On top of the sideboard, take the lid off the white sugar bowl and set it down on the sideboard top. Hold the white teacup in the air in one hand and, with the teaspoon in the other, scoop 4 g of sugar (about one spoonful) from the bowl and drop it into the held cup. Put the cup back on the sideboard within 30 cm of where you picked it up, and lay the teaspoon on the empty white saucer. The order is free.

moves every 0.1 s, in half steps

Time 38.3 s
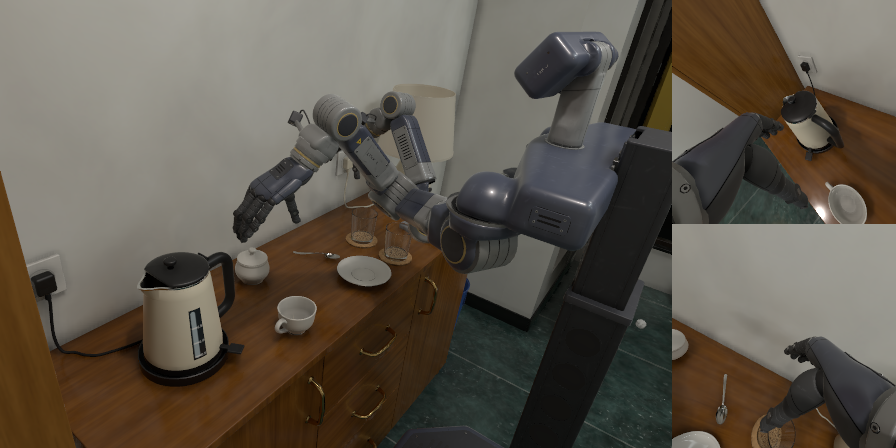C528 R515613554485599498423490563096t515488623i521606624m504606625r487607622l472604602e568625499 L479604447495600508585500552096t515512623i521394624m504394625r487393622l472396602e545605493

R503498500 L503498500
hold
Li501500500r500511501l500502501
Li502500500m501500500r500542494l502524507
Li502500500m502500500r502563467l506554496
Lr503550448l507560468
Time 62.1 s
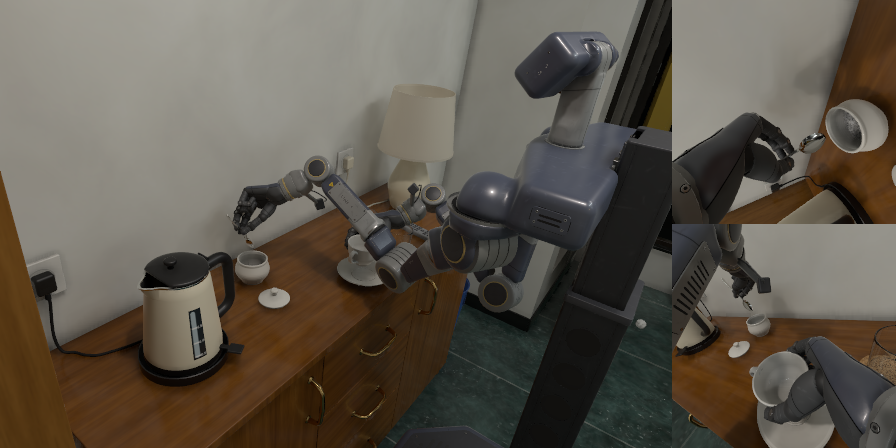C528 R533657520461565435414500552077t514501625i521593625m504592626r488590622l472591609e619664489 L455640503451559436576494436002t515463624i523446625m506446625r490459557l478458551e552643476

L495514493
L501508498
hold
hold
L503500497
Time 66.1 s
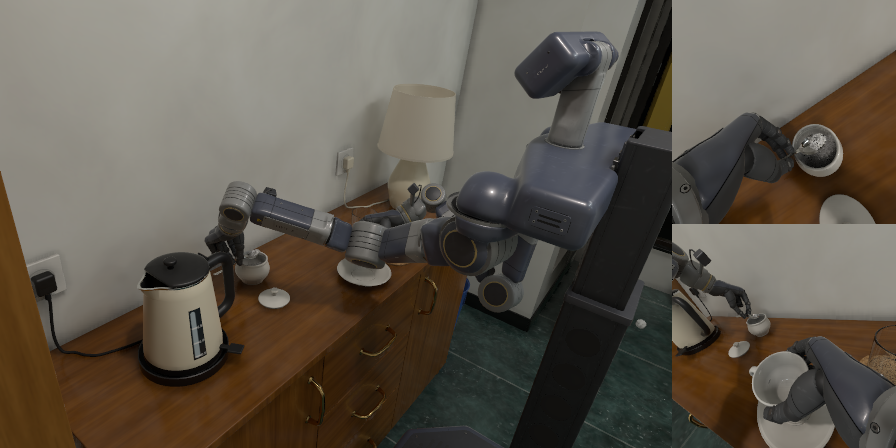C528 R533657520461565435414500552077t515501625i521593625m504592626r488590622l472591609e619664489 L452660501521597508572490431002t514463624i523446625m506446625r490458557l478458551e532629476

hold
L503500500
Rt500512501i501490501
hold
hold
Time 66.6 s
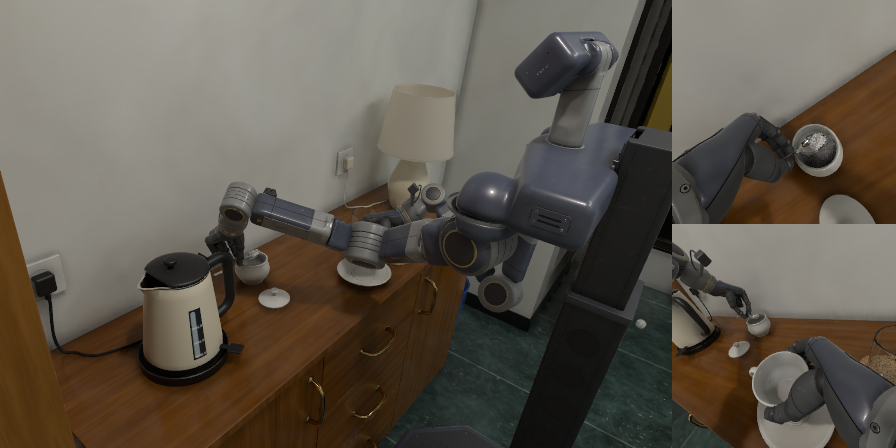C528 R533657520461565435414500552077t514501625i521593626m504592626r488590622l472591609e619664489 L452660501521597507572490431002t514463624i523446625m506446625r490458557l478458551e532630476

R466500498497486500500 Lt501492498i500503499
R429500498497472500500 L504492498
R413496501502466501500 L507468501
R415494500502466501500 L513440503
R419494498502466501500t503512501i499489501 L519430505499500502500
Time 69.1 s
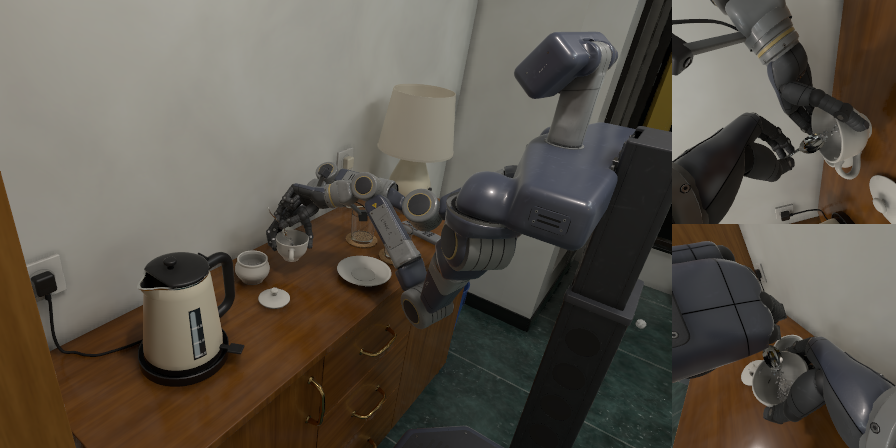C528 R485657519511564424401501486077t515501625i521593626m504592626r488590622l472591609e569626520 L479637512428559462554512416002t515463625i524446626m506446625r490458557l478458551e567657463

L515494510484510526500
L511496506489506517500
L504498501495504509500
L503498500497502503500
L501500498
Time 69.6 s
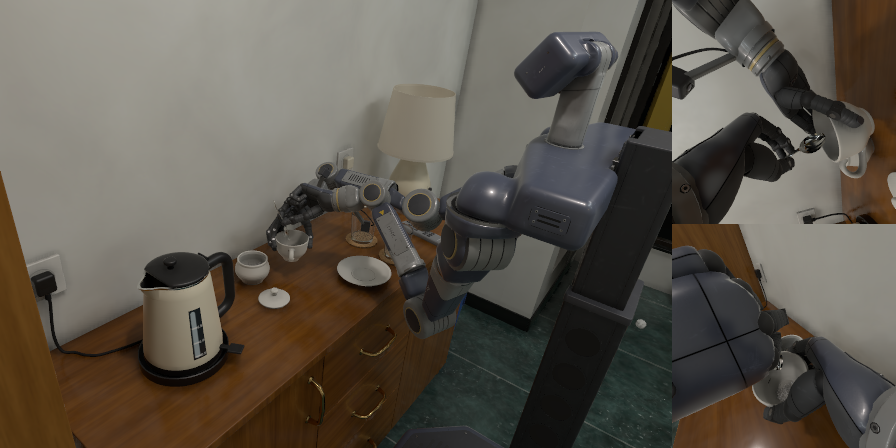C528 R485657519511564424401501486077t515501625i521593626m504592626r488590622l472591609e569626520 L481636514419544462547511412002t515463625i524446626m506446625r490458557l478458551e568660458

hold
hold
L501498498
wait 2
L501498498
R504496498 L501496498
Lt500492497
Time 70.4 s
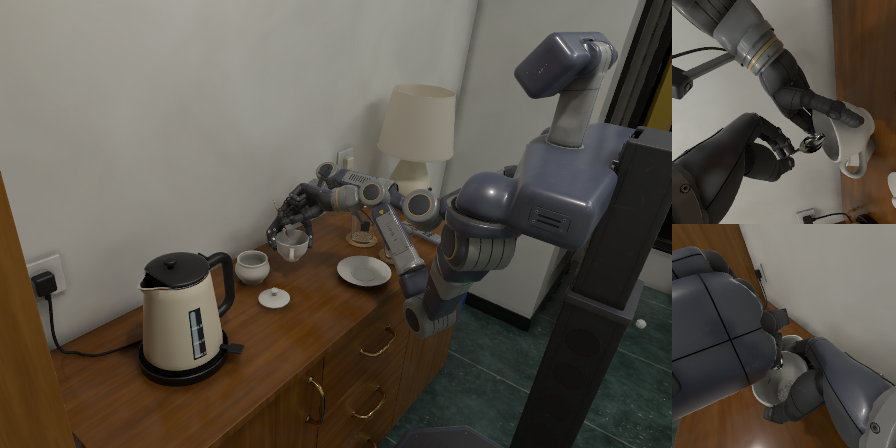C528 R486656519511564424401501486077t515501625i521593626m504592626r488590622l472591609e569626520 L481636514419544462547511412002t515463625i524446626m506446625r490458557l478458551e568660458

hold
R503498500
R509502502500502500500 L504496498
R529512509500514500500 L507484495501500498500
R551522514502522501500e531566443 L512470492502502494500
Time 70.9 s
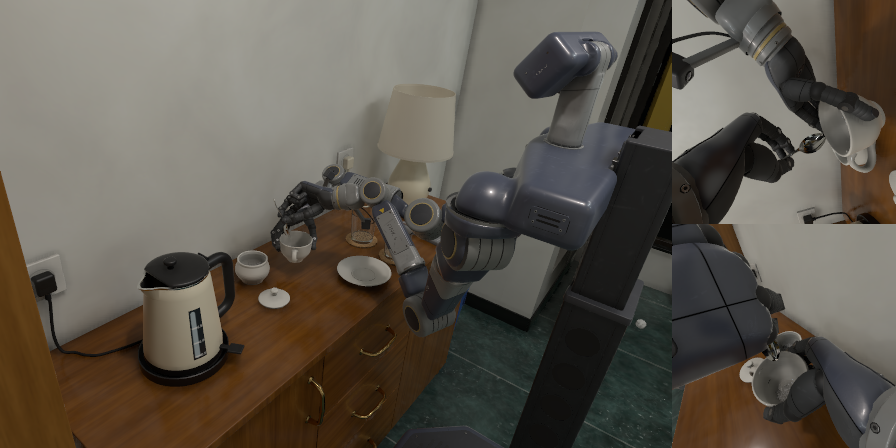C528 R488658520507564424400501491077t515501625i521593626m504592626r488590622l472591609e571631516 L481634513419545462547511412002t515463624i524446626m506446625r490458557l478458551e568660459

R551530511502520501500 L524476481503504484500
R535536508500514500500 L538492469505506475500
R517536504498508499500 L547510461505506468500
R507530501 L548520457505508465500e515500497
R501518498 L541520463506506471500e513500497
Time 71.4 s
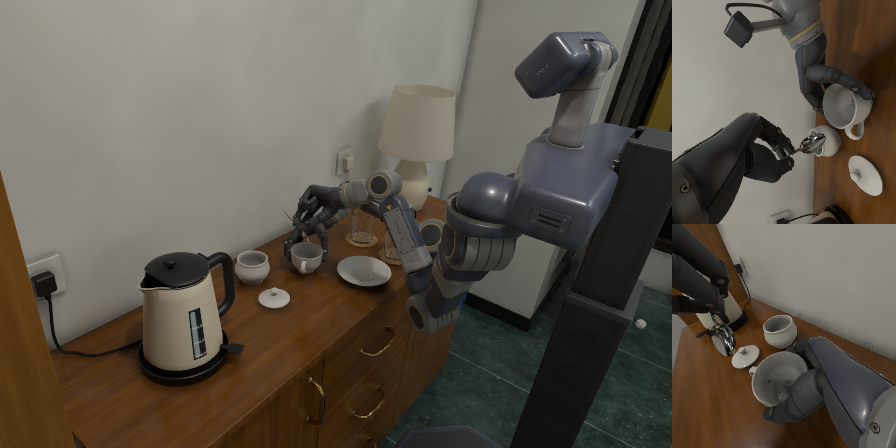C528 R496668522498565424400501503077t515501625i521593626m504592626r488590622l472591609e578641509 L493635504432567470543503410002t515463624i524446626m506446625r490458557l478458551e570659460

R501510498 L529514475504504480500
L516506487502502488500
L507500495
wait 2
Rt502511501i499491501
Rt501505501i500496501l500501500
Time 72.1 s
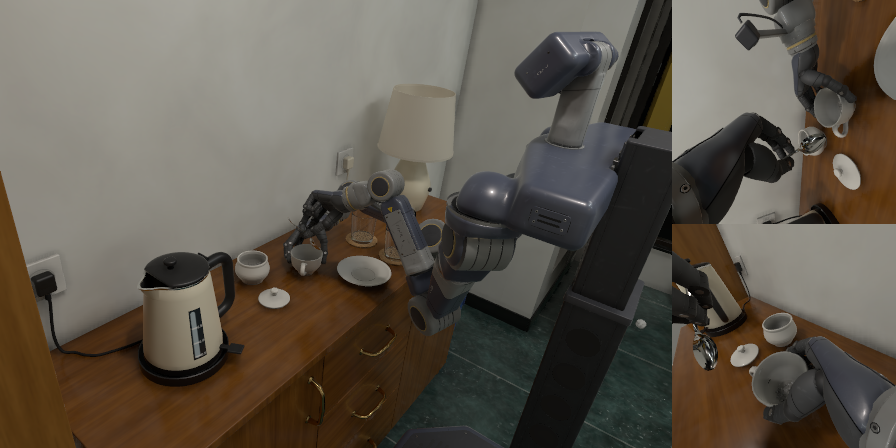C528 R496669522499565424400501503077t516501625i521593626m504592626r488590622l472591609e578641509 L496637502436572472542501409002t515463624i524446626m506446625r490458557l478458551e571659460

Rt500499500i501500500m500501500
Rt500498500i500501500m500502500r500502500l500502499
Rt500498500i500502500m500504500r500504500l500503499
Rt500497500i500503500m500505500r500505500l500504499
R503500500t500492499i500507500m500510500r500510500l500511495
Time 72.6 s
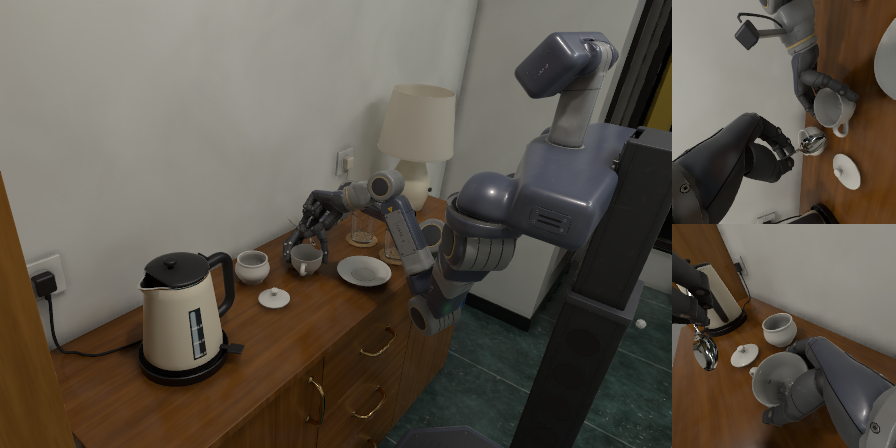C528 R496669522498565424400501503087t515496624i521598625m504597626r488595622l472595607e578641509 L496637502436572472542501409002t515463624i524446626m506446625r490458557l478458551e571659460

Rt500490498i500507500m500509500r500512500l500508496
Rt500493498l500507496
Rt500498500i500503499l500503498
Ri500504498
Rt500501501 Lt500493498i499504498
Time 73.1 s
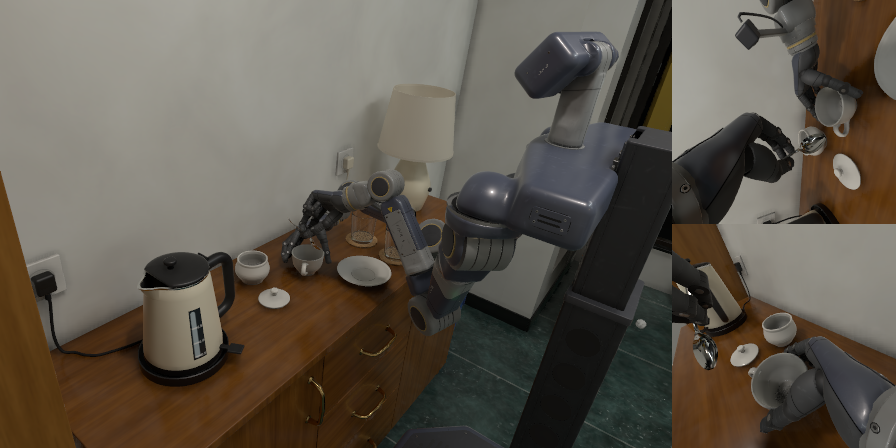C528 R496669522499565424400501503096t515487623i521604625m504605626r487606622l473600604e578641509 L496637502436572472542501409002t515463624i524446626m506446625r490458557l478458551e571659460

Ri500501500
Rl499504498
Rt500503501
hold
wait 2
R501498498
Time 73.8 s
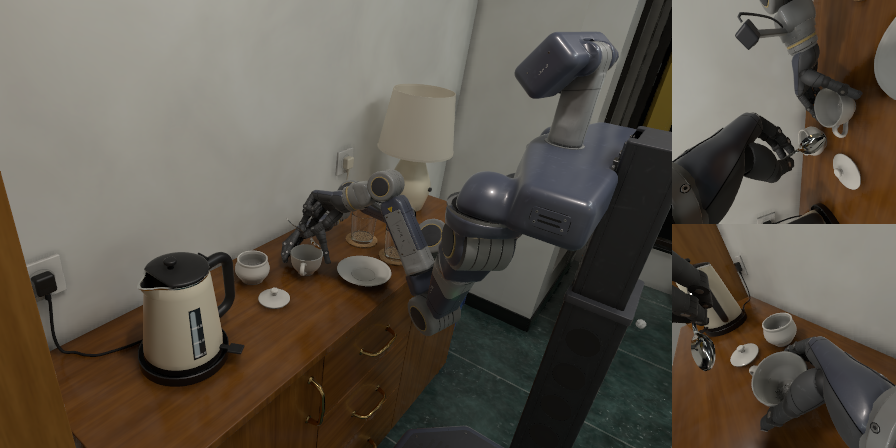C528 R496669522499565424400501503096t515489624i521606624m504605626r487606622l472604602e578641509 L496637502436572472542501409002t515463624i524446625m506446625r490458557l478458551e571659460

R502494501t500499500
R502488507502500501500
R502476517
R501462527
R502446535
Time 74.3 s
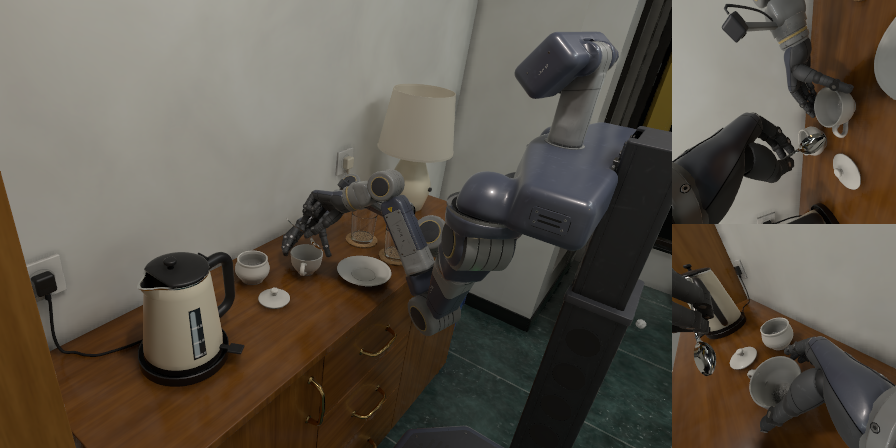C528 R496665525498565424400500503096t515488623i521606624m504605626r487606622l472604602e576639512 L496637502436572472542501409002t515463624i524446625m506446625r490458557l478458551e571659460

R504434539 L503500500
R503426544 L524514509501502486500
R505424548 L555532525507508467500
R508420556 L570542534509510458500
R511418566 L572546536507510454500
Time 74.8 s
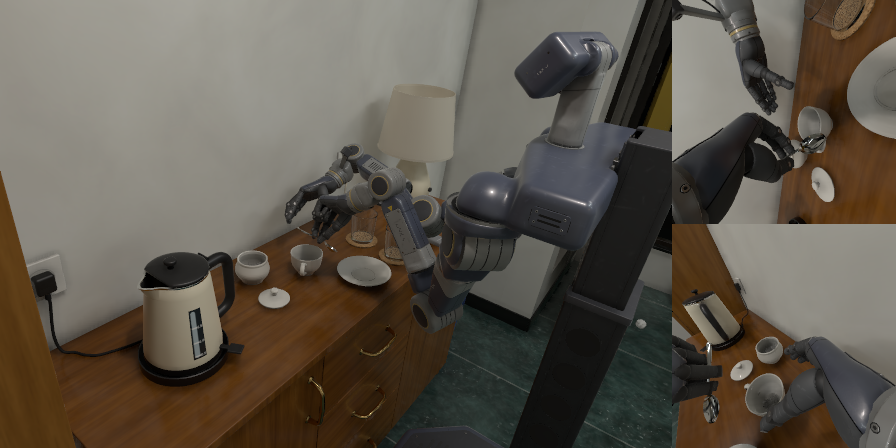C528 R496644539498565424400500503096t515488623i521606624m504605626r488606622l472604602e571629522 L506644507451584477538497407002t515463624i524446625m506446625r490458557l478458551e572658462

R511420569 L573546534508512452500
R512424567 L573546534510512454500
R511440553 L570548534508510455500e522496505
R508458535 L569548533508510455500
R504476517 L560548528507510460500
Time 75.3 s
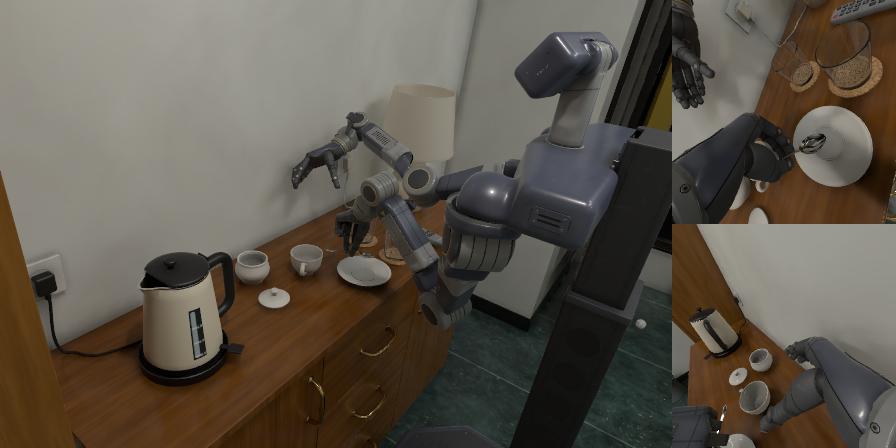C528 R499626556498565424400500502096t515488623i521606624m504605626r488606622l472604602e570615536 L527658518491599488524490403002t515463624i524446625m506446625r490458557l478458551e577657463

L545548521505506468500
L528546513505504481500
L515542504502502491500
L506534499
L501526498
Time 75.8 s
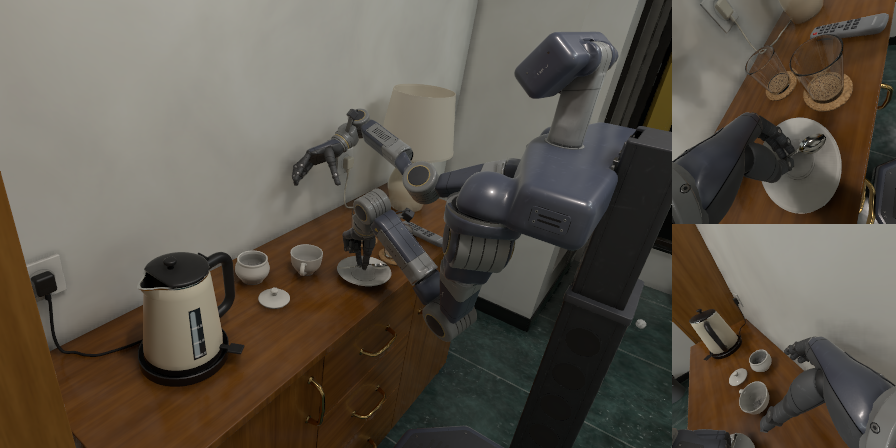C528 R499625556498565424400500503096t515488623i521606624m504605626r488606622l472604602e570614537 L535670521507599490519489402002t515463624i524446625m506446625r490458557l478458551e579660457

L501516498
L501508498
hold
hold
Lt502492498m500504498
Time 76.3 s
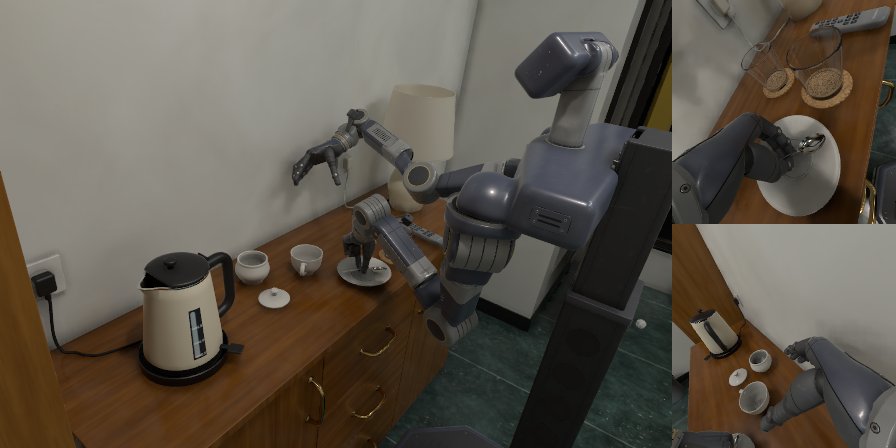C528 R499625556498565424400500503096t515488623i521606624m504605626r488606622l472604602e570614537 L535673521507599490519489402002t514463624i524446625m506446625r490458557l478458551e579661455

hold
R501498498
hold
R500498497 L501500498
hold
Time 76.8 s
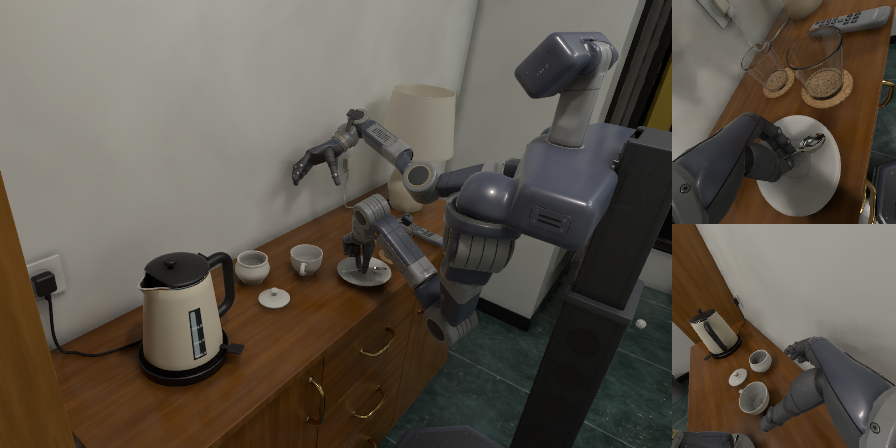C528 R499625556498565424400500503096t515488623i521606624m504605626r488606622l472604602e570614537 L535673521507599490519489402002t515463625i524446625m506446625r490458557l478458551e579661455

hold
Lt500492497i499503499m500504498
Lm500501500l500500501
Lt500501500i500498501m500497501r500500502l501501502
Lt500507501i501493501m500492501r500502507l501502505
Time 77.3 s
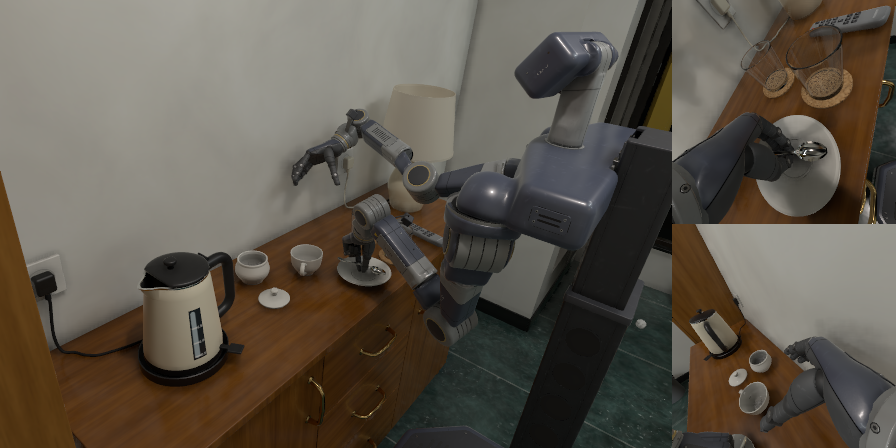C528 R498625556498565424400500503096t515488623i521606624m504605626r488606622l472604602e570614537 L535673521507599490519489402000t516458623i523447625m506448624r490458557l478459552e579661455

Lt499510501i501491501m500490501r500501505l501502506
Lt499509501i500492500m500492501l500501503
Lr500500502l500500502
Lr500500502l500500502
Lr500500502
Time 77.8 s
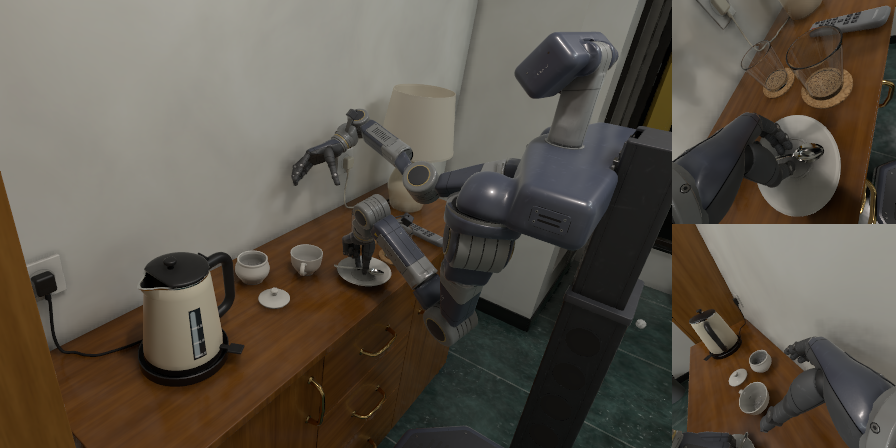C528 R498625556498565424400500503096t515488623i521606624m504605626r488606622l472604602e570614537 L535673521507599490519489402016t515468624i524438625m506438625r490459564l478461558e579661455

L500492500502500501500r500500502
L499472502504500501500l501500501
L498450506506500502500r500501501
L497436513513500506500e502480535
L493430521521500507500
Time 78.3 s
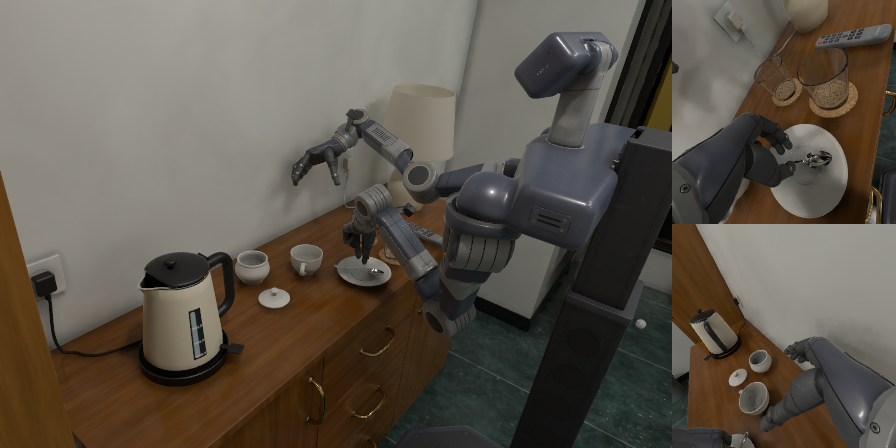C528 R498625556498565424400500503096t515488623i521606624m504605626r488606622l472604602e570614537 L534663524504600497519496402016t515469624i524437625m506438625r490460566l479461559e579658460

L491428526524500509500
L490434525524500509500
L492452519518500507500
L495470512512500505500
hold
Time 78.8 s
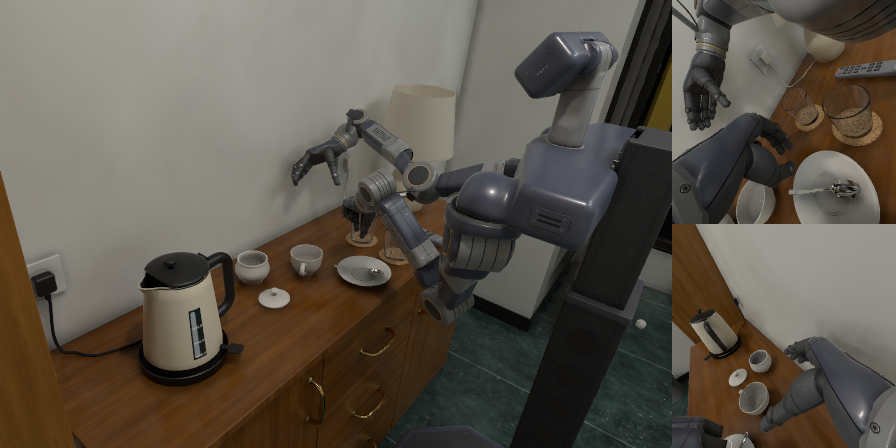C528 R498625556498565424400500503096t515488623i521606624m504605626r488606622l472604602e570614537 L531648530498599514519515403016t515469624i524437625m506438625r490460566l479461559e579655466

L501496498
hold
hold
hold
hold
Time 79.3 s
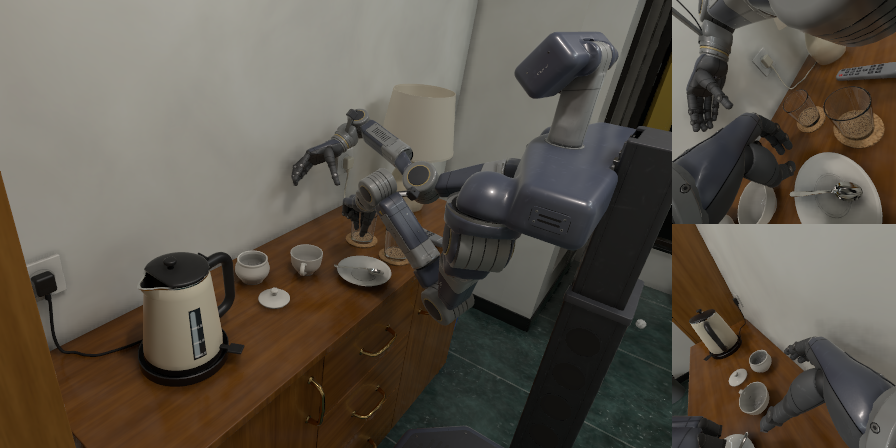C528 R499625556498565424400500503096t515488623i521606624m504605626r488606622l472604602e570614537 L531648530498599515519515403016t515469624i524437625m506438625r490460566l479461559e579655466

L501500498
hold
L501500498
